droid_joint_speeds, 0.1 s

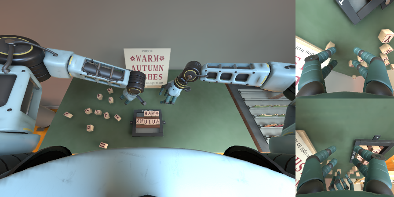R joints 94 50 -112 115 -83 52 55, 407 -96 88, -3 38 -92, -100 -7 1, 38, tips 19 -27 131, 19 27 131, -19 28 131, -19 -28 131. L joints 97 24 -115 116 71 -85 51, 417 103 89, 27 28 -92, -73 69 -1, 39, tips 18 28 131, 19 -27 131, -19 -27 131, -19 28 131. Torso joints 703. Base. Head 0 60. Camera 121 -1 586, 50 0 -87, 0 -100 0

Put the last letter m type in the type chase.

[-0.13, -0.87, 0.18, -0.71, 0.09, 0.01, 0.19, 0.65, 0.000, 0.000, 0.000, 0.000, 0.000, 0.000, 0.000, 0.000, 0.000, 0.000, 0.000, 0.000, 0.36, 1.01, -0.51, 0.61, -0.61, 0.85, -1.67, 0.65, 0.000, 0.000, 0.000, 0.000, 0.000, 0.000, 0.000, 0.000, 0.000, 0.000, 0.000, 0.000, 0.004, 0.000, 0.000, 0.00, 0.00, 0.00]
